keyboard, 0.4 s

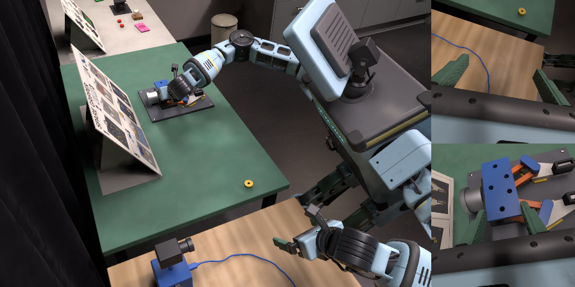R -180 854 1159, -31 66 69, 91 0 41, 57. L 219 778 471, -34 71 62, 87 0 48, 110. Base. Camera 938, 1 70 71, 100 -1 0

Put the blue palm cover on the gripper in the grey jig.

R> d1 f8 w1 e1 x10
